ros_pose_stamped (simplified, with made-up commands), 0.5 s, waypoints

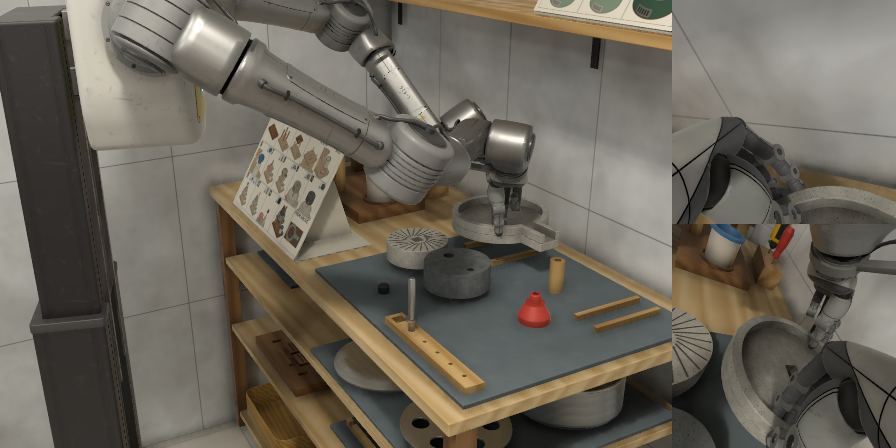R 698 88 914, 0 0 -100, 38 92 0, 6, tips 17 39 134, 24 61 136, 9 62 135, -11 46 60. L 781 254 913, 25 -16 -95, -53 -85 0, 6, tips 17 -38 134, 31 -60 135, 5 -60 134, -11 -47 60. Base. Camera 149 -1299 1520, 14 92 -37, 99 -17 -3
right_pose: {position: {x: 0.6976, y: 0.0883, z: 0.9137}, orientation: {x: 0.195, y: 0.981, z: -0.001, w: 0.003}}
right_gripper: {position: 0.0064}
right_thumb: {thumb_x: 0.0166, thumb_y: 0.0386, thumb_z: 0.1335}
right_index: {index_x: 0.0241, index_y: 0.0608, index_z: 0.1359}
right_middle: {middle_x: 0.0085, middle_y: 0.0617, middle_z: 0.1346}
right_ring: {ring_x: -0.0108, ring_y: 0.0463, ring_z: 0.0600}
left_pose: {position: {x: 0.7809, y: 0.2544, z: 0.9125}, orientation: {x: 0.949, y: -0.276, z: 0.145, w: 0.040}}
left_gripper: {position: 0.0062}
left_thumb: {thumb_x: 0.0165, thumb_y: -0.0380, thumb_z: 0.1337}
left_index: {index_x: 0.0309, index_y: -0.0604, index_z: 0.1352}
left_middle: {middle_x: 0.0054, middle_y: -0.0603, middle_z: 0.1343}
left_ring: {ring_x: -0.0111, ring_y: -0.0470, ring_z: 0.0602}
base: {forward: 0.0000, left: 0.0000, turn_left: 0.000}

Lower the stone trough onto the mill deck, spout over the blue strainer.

right_pose: {position: {x: 0.6696, y: 0.0410, z: 0.9943}, orientation: {x: 0.167, y: 0.986, z: -0.001, w: 0.001}}
right_gripper: {position: 0.0000}
right_thumb: {thumb_x: 0.0206, thumb_y: 0.0796, thumb_z: 0.1115}
right_index: {index_x: 0.0208, index_y: 0.0373, index_z: 0.1238}
right_middle: {middle_x: 0.0058, middle_y: 0.0424, middle_z: 0.1232}
right_ring: {ring_x: -0.0107, ring_y: 0.0455, ring_z: 0.0606}
left_pose: {position: {x: 0.7438, y: 0.2134, z: 0.9926}, orientation: {x: 0.957, y: -0.248, z: 0.147, w: 0.036}}
left_gripper: {position: 0.0000}
left_thumb: {thumb_x: 0.0225, thumb_y: -0.0799, thumb_z: 0.1107}
left_index: {index_x: 0.0205, index_y: -0.0369, index_z: 0.1234}
left_middle: {middle_x: 0.0050, middle_y: -0.0416, middle_z: 0.1231}
left_ring: {ring_x: -0.0110, ring_y: -0.0472, ring_z: 0.0602}
base: {forward: -0.0001, left: 0.0000, turn_left: 0.000}
